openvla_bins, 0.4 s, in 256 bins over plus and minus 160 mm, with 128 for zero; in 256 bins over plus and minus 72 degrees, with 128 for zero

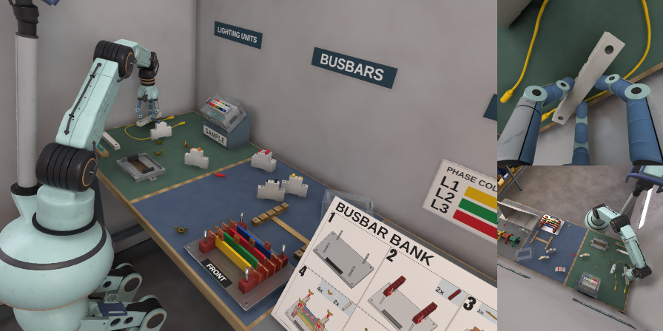R -449 -223 1519, -10 86 50, -90 -29 32, 32, tips 0 -17 149, 23 16 147, -23 16 146. Base. Camera 654, 9 -86 -50

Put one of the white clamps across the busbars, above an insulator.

146 97 82 129 131 129 32 128 128 128 128 128 128 128 128 128 128 128 128
